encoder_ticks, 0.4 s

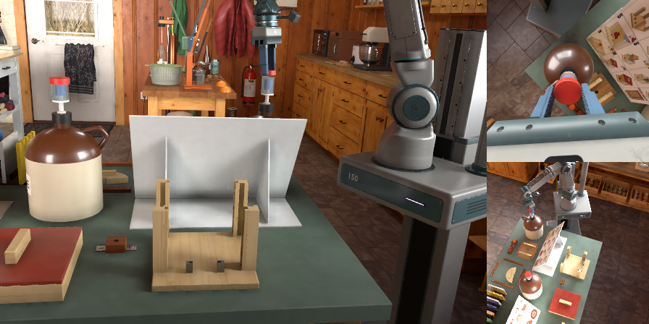R joints 41 9 -21 103 3 74 -3, 265 -355 351, -6 9 -99, 87 50 0, 44. Torso joints 510. Base. Camera 1110 761 487, -55 -79 -29, -83 56 5
2519,2154,1812,3224,2081,2891,2013,44,510,0,0,2048

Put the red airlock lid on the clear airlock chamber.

2513,2128,1812,3267,2076,2827,2019,34,510,0,0,2048
